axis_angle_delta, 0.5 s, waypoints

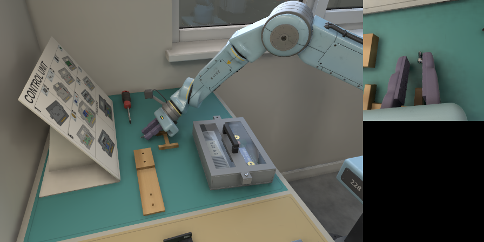R 681 -381 16, 83 12 -55, 14 -99 -1, 20. Base. Camera 738 264 495, -21 -80 -57, -97 25 1

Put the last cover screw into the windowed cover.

position: 0.0 0.0 0.0; gripper: 0.0
base: 0.0 0.0 0.0
